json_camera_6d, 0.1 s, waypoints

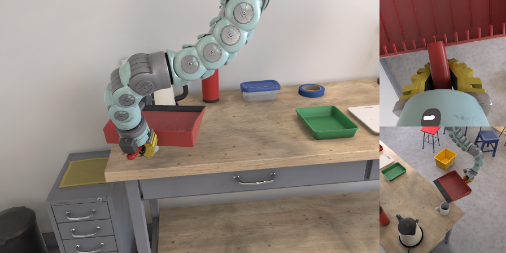R -118 61 876, 16 60 79, 97 3 -23, 0. Camera 593, -7 -89 -44
{"arm": {"position": [-0.118, 0.061, 0.876], "rotation": [0.161, -0.801, 0.576, 0.973, 0.033, -0.227], "gripper": 0.000}}

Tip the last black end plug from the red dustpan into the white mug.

{"arm": {"position": [-0.118, 0.073, 0.884], "rotation": [0.182, -0.713, 0.677, 0.974, 0.036, -0.224], "gripper": 0.001}}
